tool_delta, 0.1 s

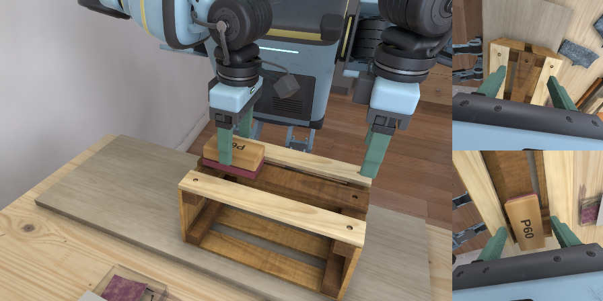R 22 322 476, 0 100 1, -40 1 -92, 78. L 217 276 389, 0 100 0, -40 -1 -92, 75. Base. Camera 538, 1 58 82, 100 -2 0

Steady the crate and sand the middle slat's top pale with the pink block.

R489504473500506500515 L500500500 B500500500
